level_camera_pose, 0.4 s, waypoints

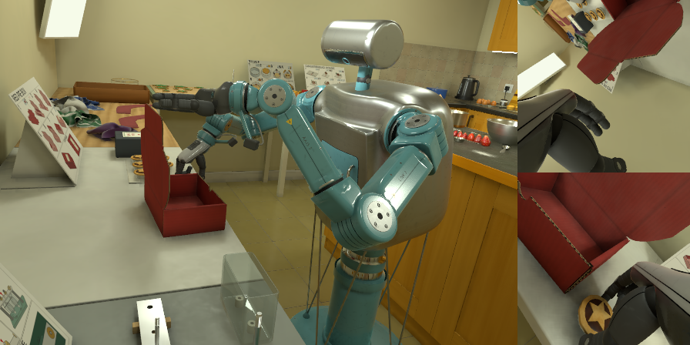R -177 437 1152, 0 100 0, -81 0 -59, 33, tips 15 12 124, 16 77 125, 6 43 72. L -174 128 757, -91 0 -41, 40 -14 -90, 45, tips 15 -17 124, 21 -77 125, 4 -77 125. Base. Camera 458, 3 31 95, 100 -10 0
R456609538500600500419500441033t500500500i500500500m500500500 L457532439409500459540486410045t500500500i500500500m500500500 B500500500

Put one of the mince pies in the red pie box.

R455591537500600500423500436017t500507500i500494499m500500496 L457532439409500459540486410046
